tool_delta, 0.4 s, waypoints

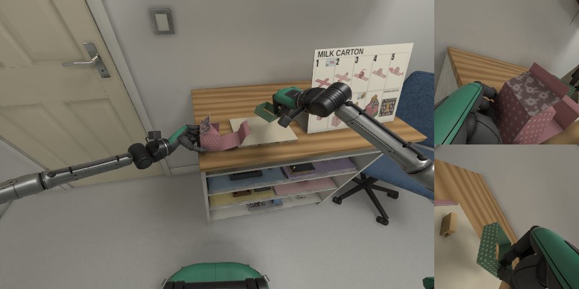R 226 352 473, 16 91 39, -48 -27 83, 0, tips 16 41 124, 19 51 126, 6 45 62, -10 43 56, -22 42 51. L -40 420 397, 91 40 5, -2 16 -99, 45, tips 15 -7 124, 15 -91 126, 7 -43 70, -10 -41 62, -21 -40 56. Base. Head -2 41. Camera 450, 0 74 67, 100 0 0

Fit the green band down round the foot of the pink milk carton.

R518502492473518487500t503514495i501486494m500499501r500500500l501499500 L500500500500500500499t500499500i500501500m500500501r500500500l500500500 B500500500 E499500
